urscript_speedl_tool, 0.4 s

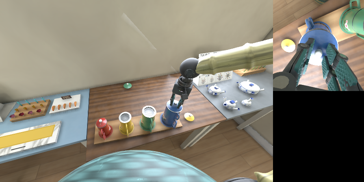R 232 475 376, 0 100 0, -88 0 48, 28. Base. Camera 1488, 0 71 70, 100 0 0

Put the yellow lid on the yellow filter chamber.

speedl(in_tool([-0.001, -0.001, -0.015, 0.00, 0.00, 0.00]), a=5)
rq_move(191)
set_base([0.000, 0.000, 0.000])
